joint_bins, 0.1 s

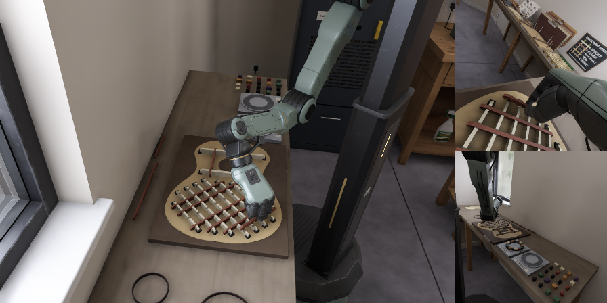R joints -88 26 80 39 -93 -68, -38 571 63, -7 1 -100, -95 30 7, 0, tips 20 46 148, 22 66 150, 8 54 76, -14 51 68. Torso joints 723. Base. Camera -423 1206 865, 50 -61 -61, -75 -66 5

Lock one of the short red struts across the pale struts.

128 128 128 128 128 128 0 128 128 128 128 128 128 128 128 128 128 128 128 128 128 128 128
